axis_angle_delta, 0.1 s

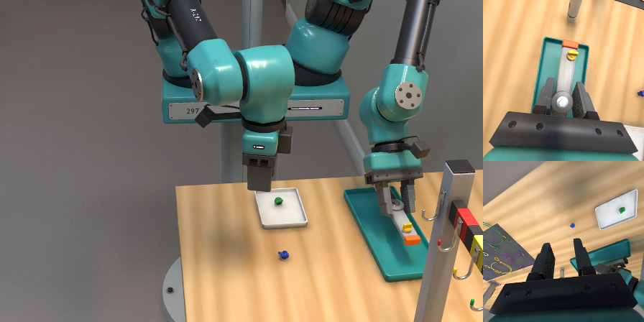R 769 -61 193, 0 1 -100, -97 23 0, 35. L 712 203 75, 64 6 -77, 9 -100 0, 32. Camera 1777 -189 868, -84 8 -54, 8 100 2

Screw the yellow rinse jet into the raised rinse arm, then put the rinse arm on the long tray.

right position: 0.0 0.0 0.0; rotation: -0.02 -0.26 0.97 0.1
left position: 0.0 0.2 -1.7; rotation: 0.81 0.26 0.53 0.3; gripper: 0.0
